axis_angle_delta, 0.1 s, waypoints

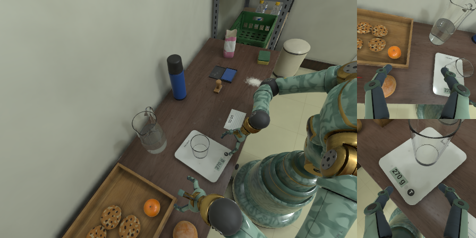R 352 145 87, 45 45 -77, 72 -70 0, 67, tips 0 -41 97, 0 37 97. L 399 409 228, 69 -7 -72, 2 -99 11, 74, tips 0 43 96, 0 -42 97. Camera 308 465 757, 36 -43 -83, -86 -49 -12

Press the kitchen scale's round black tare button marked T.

right position: -2.0 -0.3 -2.2; rotation: -0.16 0.53 0.83 0.9; gripper: 5.8; thumb: 0.0 0.4 0.0; index: 0.0 -0.6 0.0
left position: 3.0 2.4 -5.0; rotation: 0.16 0.11 0.98 13.3; gripper: 7.3; thumb: 0.0 0.0 -0.1; index: 0.0 -0.1 -0.1
